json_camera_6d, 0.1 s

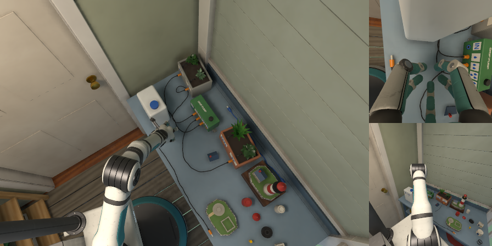R -91 48 1418, 15 -11 98, 95 28 -11, 35, tips 0 -26 147, 24 -8 146, 15 20 147, -15 21 147, -25 -8 147. Base. Camera 1474, -4 -32 -95
{"arm": {"position": [-0.091, 0.048, 1.418], "rotation": [0.268, -0.952, -0.146, 0.952, 0.285, -0.112], "gripper": 0.035, "thumb": [0.000, -0.026, 0.147], "index": [0.024, -0.008, 0.146], "middle": [0.015, 0.020, 0.147], "ring": [-0.015, 0.021, 0.147], "little": [-0.025, -0.008, 0.147]}, "base": [0.000, 0.000, 0.000]}

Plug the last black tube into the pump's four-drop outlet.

{"arm": {"position": [-0.128, 0.074, 1.423], "rotation": [0.014, -1.000, 0.028, 1.000, 0.014, -0.015], "gripper": 0.036, "thumb": [0.000, -0.026, 0.147], "index": [0.025, -0.008, 0.146], "middle": [0.015, 0.021, 0.147], "ring": [-0.016, 0.021, 0.147], "little": [-0.025, -0.008, 0.147]}, "base": [0.000, 0.000, 0.000]}
